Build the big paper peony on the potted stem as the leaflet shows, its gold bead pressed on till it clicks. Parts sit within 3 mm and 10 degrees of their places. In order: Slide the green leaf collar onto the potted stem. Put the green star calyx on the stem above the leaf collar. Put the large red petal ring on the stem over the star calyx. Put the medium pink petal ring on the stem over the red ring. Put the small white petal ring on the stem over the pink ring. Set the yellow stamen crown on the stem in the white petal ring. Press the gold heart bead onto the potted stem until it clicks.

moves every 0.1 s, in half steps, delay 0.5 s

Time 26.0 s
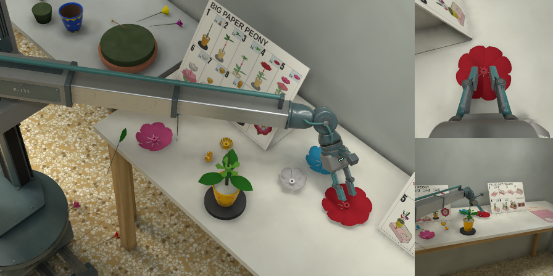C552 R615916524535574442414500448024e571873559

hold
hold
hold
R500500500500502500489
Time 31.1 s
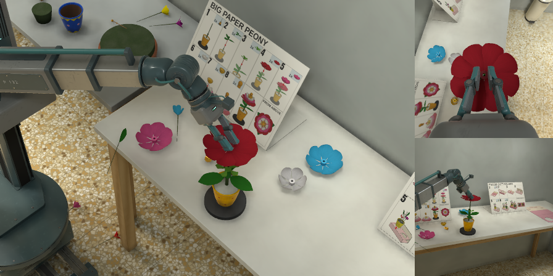C552 R527859525555574461443500418016e473823553

R500548500
R500556500
R500556500
R500552500
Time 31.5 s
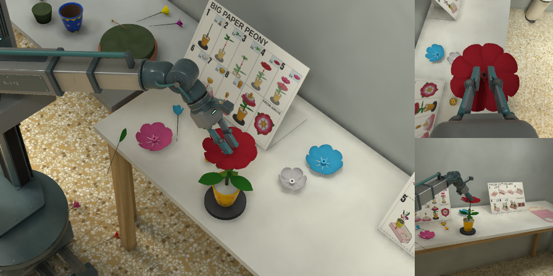C552 R527862525555574461442500418016e473826553

R500542500
R500532500
hold
R500508500
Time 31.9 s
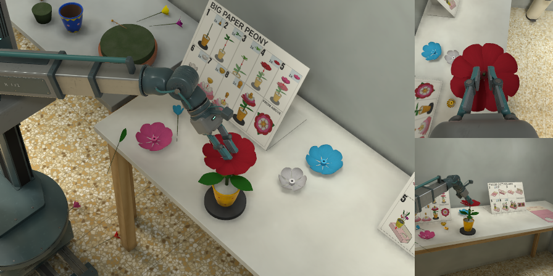C552 R527870525555574461442500418016e472833553

hold
hold
R500500500500500500510
R500500500500500500507
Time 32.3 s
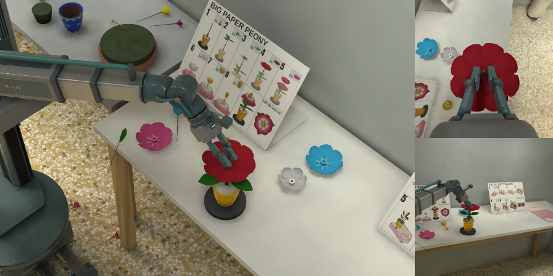C552 R527877525555574461443500418016e472838553

hold
hold
hold
hold
R490482506
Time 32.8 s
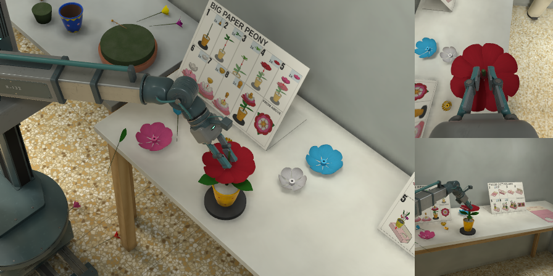C552 R527877525555574461443500418017e472839553

R480460514
R469438522
R463432529
R454452539500502500500
R447478554500504500500
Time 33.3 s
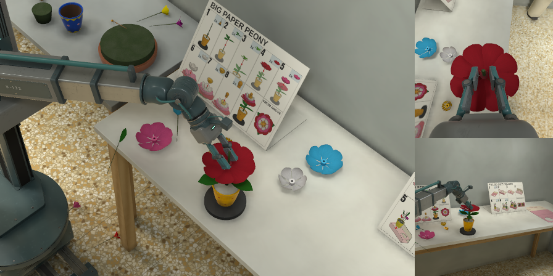C552 R527877525555574461442500418023e472838553

R433506571502510502500
R422522585502516502500
R415536596503522503500
R412542599503526503500
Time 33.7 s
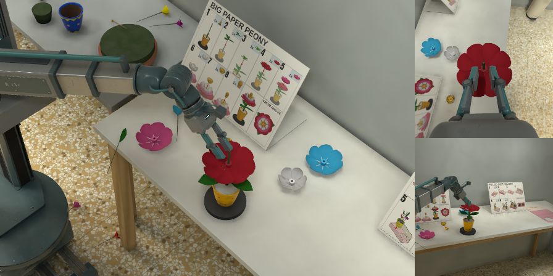C552 R522867529555574461442500418023e467830557

R412550601503530505500
R414556600505532505500
R419568597505536505500
R425580590505536503500
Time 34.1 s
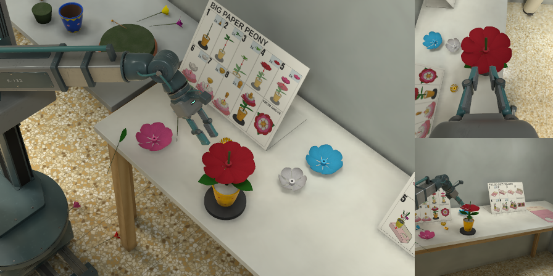C552 R510869542551575458436500423023e457832569

R429590587505536503500
R430594585505534503500
R428594582505532503500
R428592582505528503500
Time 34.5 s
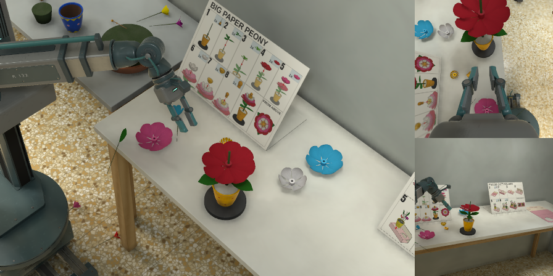C552 R496878558541577451424500435023e448839586

R431586579505522503500
R437580572505516503500
R446568558
R460554542
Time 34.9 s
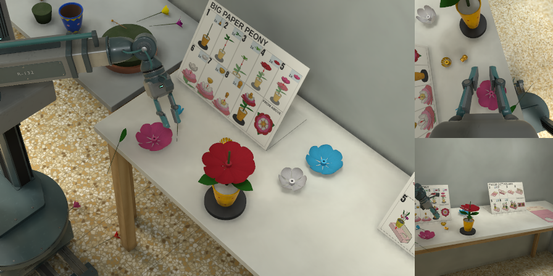C552 R484893572530579446413500451023e442850599

R476534525
hold
hold
hold
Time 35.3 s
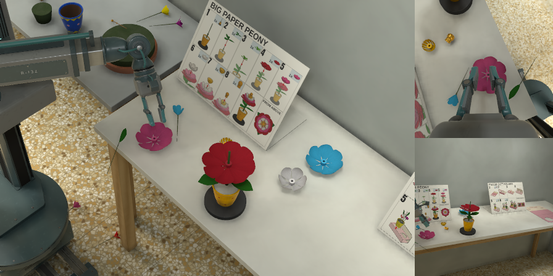C552 R473906584524580445408500461023e436860609

hold
R505508487
R510516474
R515530462
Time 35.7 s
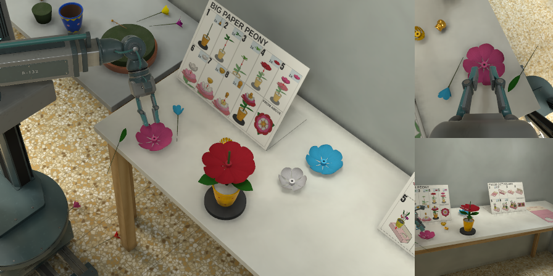C552 R470911587523581445408500461023e433863611

R515538462502502500500
R512544472
R508544483
R504538493
R500528498
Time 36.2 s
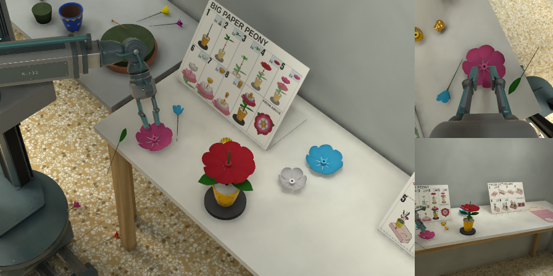C552 R472913584523581446408500461023e434865609

R500518500
hold
hold
hold
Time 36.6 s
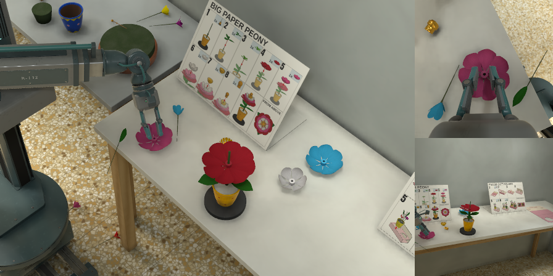C552 R473920580522581446408500462023e436870606

hold
R500500500500500500490
hold
hold
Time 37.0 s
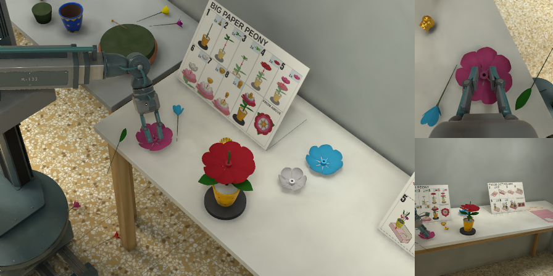C552 R473922580523581446408500462023e436872606

R500500500500500500494
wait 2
R500480500
R500456498
R510430490500498500500
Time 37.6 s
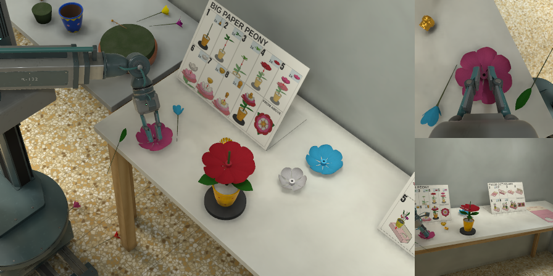C552 R473922580523581446408500462016e436872606

R523414479500496500500
R541404464500492500500
R554398451498488500500
R564396443498484500500
R569396438498480500500
R572396436498476500500
